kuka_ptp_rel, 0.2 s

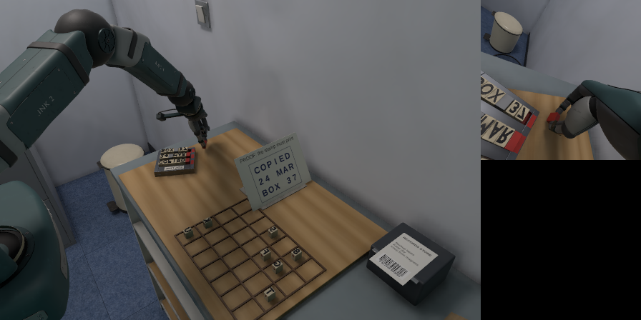R joints -35 64 71 12 -18, 624 405 50, 7 -18 -98, 64 76 -10, 8, tips 15 29 125, 15 61 126, 7 43 72. Torso joints 716. Base. Camera 207 -482 655, 43 69 -58, 82 -57 -6

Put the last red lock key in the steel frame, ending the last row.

PTP_REL {A1 -1.41, A2 -3.64, A3 3.85, A4 2.02, A5 -4.06}
GRIP(0.0)
